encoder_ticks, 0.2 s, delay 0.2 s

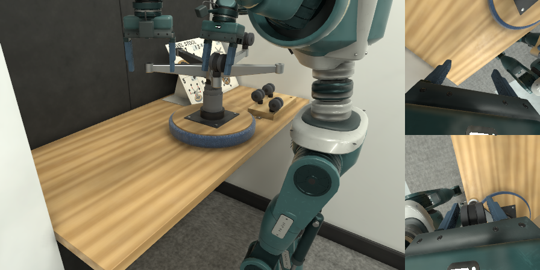R joints 83 8 -83 120 81 -86 26, 276 84 297, 3 25 -97, 100 -9 0, 62. L joints 116 54 -113 119 -78 81 1, 391 219 317, 0 0 -100, -87 -49 0, 93. Torso joints 493. Base. Camera -108 818 507, 45 -77 -45, -86 -50 1
2994,2140,1107,3409,2965,1073,2340,62,3363,2667,762,3405,1160,2974,2056,93,493,0,0,2048

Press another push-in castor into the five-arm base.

3017,2148,1141,3417,3005,1052,2340,62,3363,2667,762,3406,1160,2974,2056,93,493,0,0,2048
